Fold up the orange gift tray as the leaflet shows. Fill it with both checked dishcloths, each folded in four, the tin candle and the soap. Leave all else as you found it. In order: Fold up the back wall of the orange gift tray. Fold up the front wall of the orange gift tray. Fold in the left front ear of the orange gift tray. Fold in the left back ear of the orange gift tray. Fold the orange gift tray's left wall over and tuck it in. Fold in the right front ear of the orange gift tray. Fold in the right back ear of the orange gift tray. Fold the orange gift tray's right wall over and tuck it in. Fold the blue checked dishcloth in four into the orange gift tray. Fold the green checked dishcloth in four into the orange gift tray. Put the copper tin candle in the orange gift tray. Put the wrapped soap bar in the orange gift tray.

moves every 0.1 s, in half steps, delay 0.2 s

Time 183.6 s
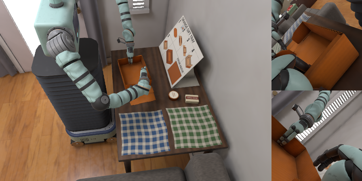C553 R510751473506582557508442581049t512508604i517571606m503570605e456702388 L488762515499600500483500599003t514471604i517455604m505455604e467664583

R502496457
R501496456503502499500 Lt498473488i499521488
R497498454
R493500453504502500500
R490500451504502500500
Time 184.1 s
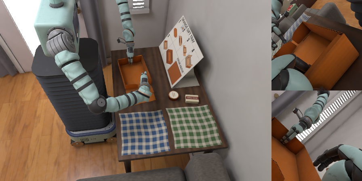C553 R511750461506581558508442581049t512508604i517571606m503570605e453699383 L488762515499600500483500599003t514471604i517455604m505455604e467664583

R487500452504502500500
R486500454504500500500
R486502454504500500500
R491502454504502500500
R493502453504502500500
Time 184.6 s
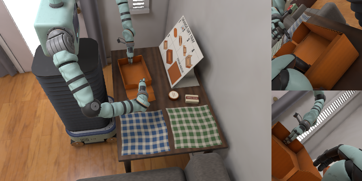C553 R508750447507579561509438578049t512508604i517571606m503570605e447698377 L488762515499600500483500599003t513471604i517455604m505455604e467664583

R497500454504504500500
R501502456504504500500
R505502456505504498500
R504502458507506499500
R503504460507508499500
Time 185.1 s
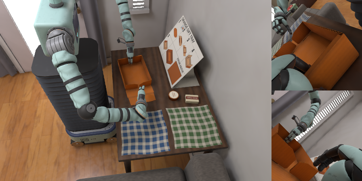C553 R507751434510576565511434575049t512508604i517571606m503570605e443696374 L488762515499600500483500599003t513471604i517455604m505455604e467664583

R503506464505508498500
R504508469505506498500
R502512472507506499500
R502516477507506499500
R502516481505504498500
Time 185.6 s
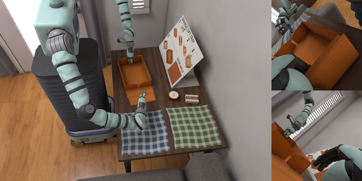C553 R508753424515571569514429569049t512508604i517571606m503570605e442698374 L488762515499600500483500599003t513471604i517455604m505456604e467664583

R500510491503502499500
hold
R499498502
hold
L499498502
L499502502496500498500
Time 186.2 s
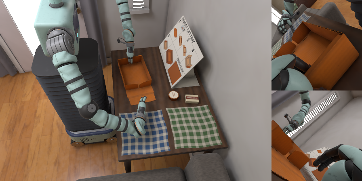C553 R509756420517568571516427566049t512508604i517571606m503570605e443700377 L488762515499600500483500599003t513471604i517455604m505456604e467664583

L497506501492498498500
L494506504490498498500
L496504505490498498500
L496504503490496498500
L496504503488496497500
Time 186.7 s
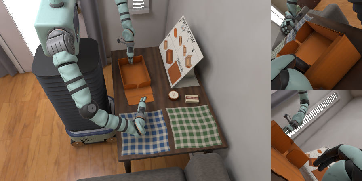C553 R509756420517568571516427566049t512508604i517571606m503570605e443700377 L488762515500600496482504598003t512471604i517456604m505455604e464667587

L496504503486496496500
L496502505486496498500
L496502503486496498500
L496502503486496496500
L496502503486498496500t501474488i499520489m499508495
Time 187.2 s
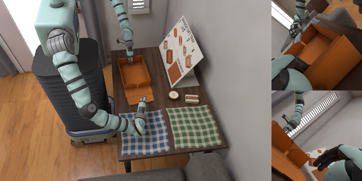C553 R509756420517568571516427566049t512508604i517571606m503570605e443700377 L488761515503599485478515596004t511471604i517455604m505455605e456676594

L496500503486500496500
L496500503485500495500
L496500505485500495500m501511493
L496500505486500496500
L496500505486500496500
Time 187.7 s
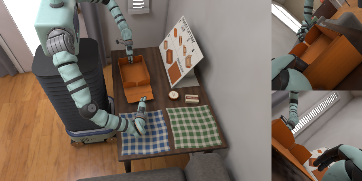C553 R509756420517568571516427566049t512508604i517571606m503570605e443700377 L488761515506596473477527593004t511470604i517455605m503453605e445686598

L496500505488502497500t502475489i499521488m498507497
L497500505488500497500m497506498
L498500504489500495500
L498498504491500496500i499520488m499510494
L498498504
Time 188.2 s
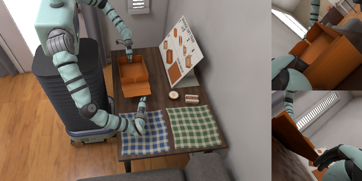C553 R509756420517568571516427566049t512508604i517571606m503570605e443700377 L487761516509593464478537590004t511470604i517455605m506453605e436694599

hold
Lt505475489i499519489
hold
Lt510476490m498512494
hold
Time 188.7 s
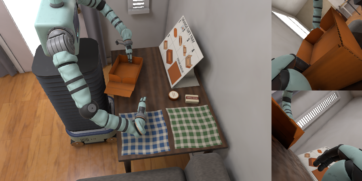C553 R509756420517568571516427566049t512508604i517571606m503570605e443700377 L487761517510591459479542588003t507470603i517457603m506451605e433697598

L497498501i499517491
Lt511475489m498513493
L497498501
Lt512475489m499515491
L497498501m501516490
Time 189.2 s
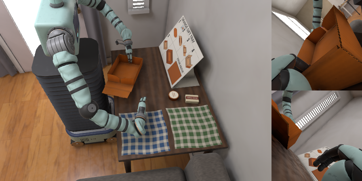C553 R509756420517568571516427566049t512508604i517571606m503570605e443700377 L487761517510591459479542588003t507470603i517457604m506451606e433697598

hold
R493498501
R482498500
R472498503
R467498504503500499500
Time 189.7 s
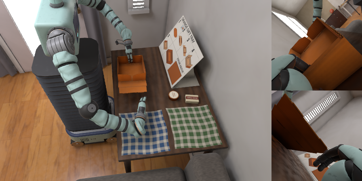C553 R509756420517568571516427566049t512508604i517571606m503570605e443700377 L487761517510591459479542588004t510471604i517456604m503453604e433697599

R464500505
R462500506
R461498508503502499500
R461498508
R460498510
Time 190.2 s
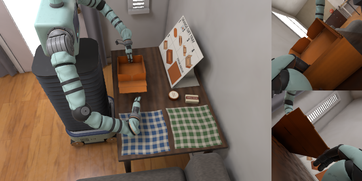C553 R500757421517568572516426566049t512508604i517571606m503570605e435700373 L487761517510591459479542588004t510471604i517456604m502454604e433697599

R459498512
R463498514503500499500
R469498514504498500500
R473498516 L497498501502500501500
R478498518503500499500 L500498500505500503500
